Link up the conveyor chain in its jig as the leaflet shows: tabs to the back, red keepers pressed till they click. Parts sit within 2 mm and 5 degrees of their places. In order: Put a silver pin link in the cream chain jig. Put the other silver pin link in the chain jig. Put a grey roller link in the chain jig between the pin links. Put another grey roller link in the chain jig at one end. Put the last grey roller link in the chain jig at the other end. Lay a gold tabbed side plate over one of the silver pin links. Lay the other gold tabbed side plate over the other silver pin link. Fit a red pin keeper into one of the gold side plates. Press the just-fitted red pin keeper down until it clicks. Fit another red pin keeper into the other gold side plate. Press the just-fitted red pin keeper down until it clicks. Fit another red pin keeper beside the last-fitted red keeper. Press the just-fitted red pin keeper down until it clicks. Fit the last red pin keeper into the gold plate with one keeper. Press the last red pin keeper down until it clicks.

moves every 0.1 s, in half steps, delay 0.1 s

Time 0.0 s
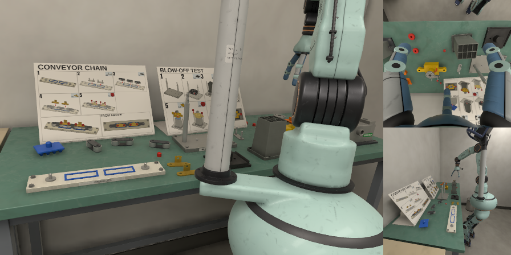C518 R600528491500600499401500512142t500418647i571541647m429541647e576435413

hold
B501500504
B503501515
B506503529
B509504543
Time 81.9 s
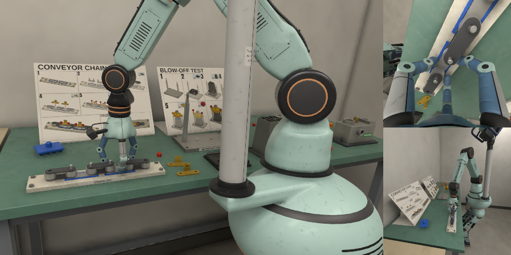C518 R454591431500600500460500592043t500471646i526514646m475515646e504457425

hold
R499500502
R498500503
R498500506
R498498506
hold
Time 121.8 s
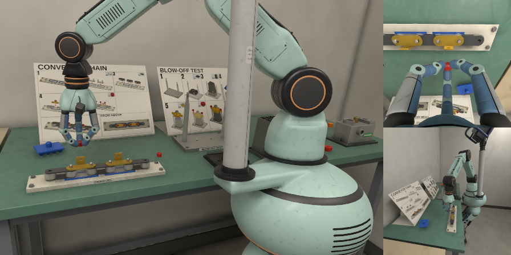C518 R425575426501600500401501511010t500488646i512507646m489507646e498465427

R491508486
R496504495
hold
hold
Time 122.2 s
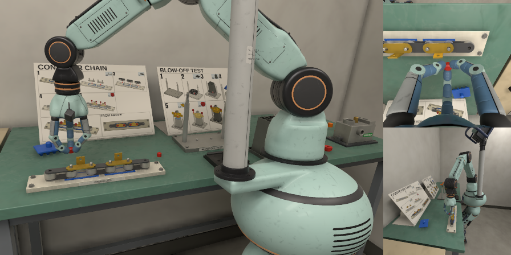C518 R423577423500600500401500511010t500488646i512507646m489507646e496466426

hold
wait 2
R504500488
R508500476
R511502473501500498500
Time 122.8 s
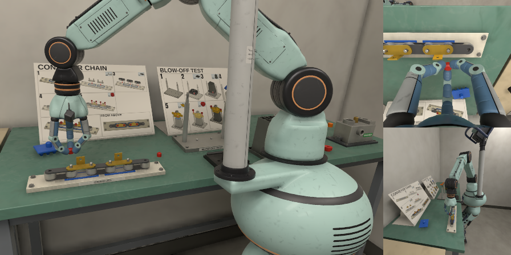C518 R424577421500600500401500511010t500488646i512507646m489507646e497466426

R511506476
R506512482
R503514492498500499500
R501516498
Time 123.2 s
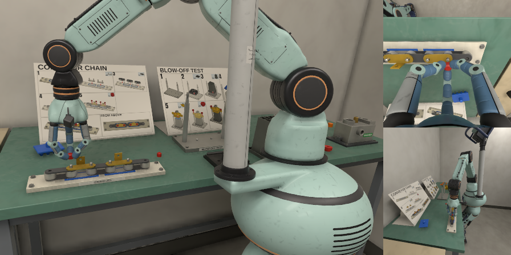C518 R426579416501600500401501511010t500488646i512507646m489507646e496466423

R500516500
R500516500
R500516500
R500514500
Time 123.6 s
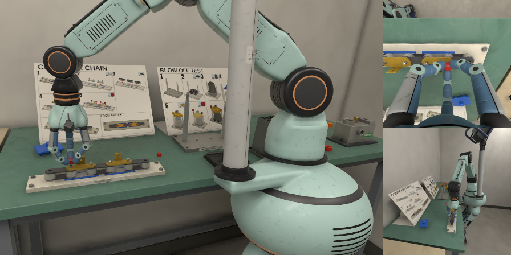C518 R426582416501600500401501511010t500488646i512507646m489507646e495468423

R500512500
hold
hold
hold
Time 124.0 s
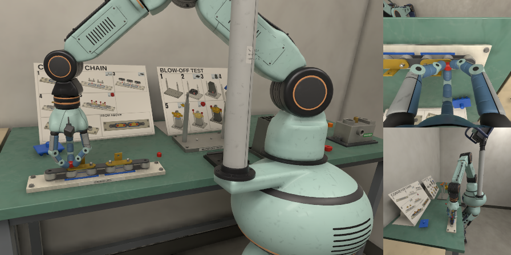C518 R426584416501600500401501511010t500488646i512507646m489507646e494469423

Rt500506497i489495495m510495495
Rt500499500i499500500m501500500
Rt500498500i502501500m498501500
Rt500496500i503502500m497502500
Ri503502499
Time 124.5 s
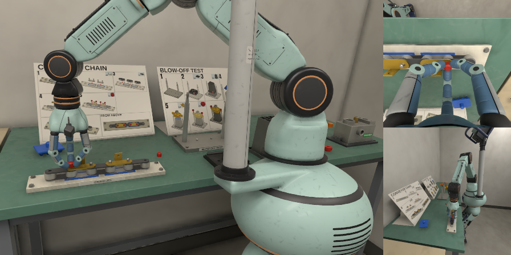C518 R426584416501600500401501511013t500487646i514508647m488508647e494469423

hold
Rt500498500i501500500m498501500
hold
R499496502t500498501
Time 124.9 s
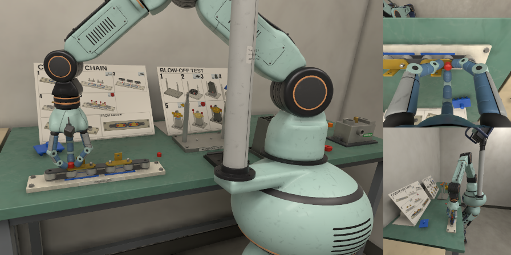C518 R426584416501600500401501511020t500483646i517510646m485510647e494469423

R499488502m499500500
R497482500500500503500
R497482500
R499488502
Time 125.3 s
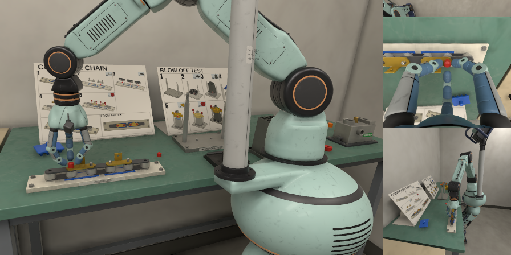C518 R425581417500600500401500511022t500481647i517509646m484510647e496467424

R499494502
hold
hold
Rt500506500i496498500m504497500
hold
